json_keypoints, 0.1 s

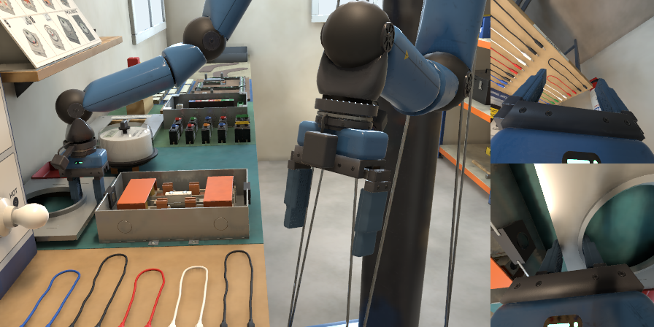R 557 -363 24, 0 0 -100, 77 -64 0, 40. L 526 305 203, 24 5 -97, -1 100 5, 94. Base. Camera 918 635 475, -60 -72 -35, -76 64 -3
{"right": {"points": [557.2, -362.8, 143.5, 534.2, -343.5, 23.6, 580.0, -381.9, 23.5]}, "left": {"points": [496.9, 299.3, 318.9, 525.4, 362.2, 205.3, 526.1, 248.3, 199.7]}, "base": [0.0, 0.0, 0.000]}

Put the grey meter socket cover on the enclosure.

{"right": {"points": [553.4, -359.5, 158.6, 535.8, -345.4, 38.1, 574.0, -377.5, 39.2]}, "left": {"points": [496.6, 299.3, 318.9, 525.1, 362.1, 205.4, 525.9, 248.3, 199.8]}, "base": [0.1, 0.0, 0.000]}
